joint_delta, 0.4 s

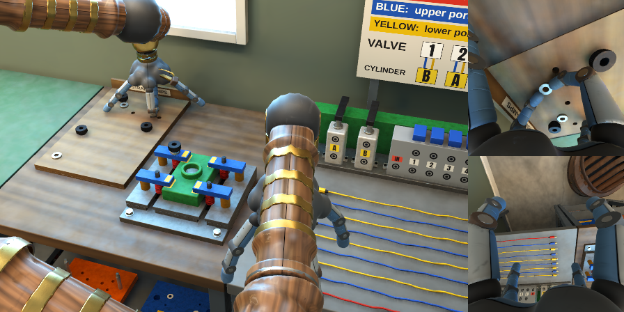R joints 46 67 -90 111 68 -98 -27, 620 -161 223, 0 0 -100, 0 100 0, 195, tips 0 -110 179, 109 0 179, 0 109 179, -109 0 179. L joints 8 71 111 70 -78 -65 -11, 570 707 19, 0 0 -100, -28 -96 0, 22, tips 0 21 163, 146 0 157, 0 -21 164, -146 0 158. Torso joints 515. Base. Camera 328 -757 952, 25 75 -61, 94 -34 -3

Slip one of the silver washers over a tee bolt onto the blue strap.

L497507501509496497497484t500497497i492500507m500506496r509500506 B500500500
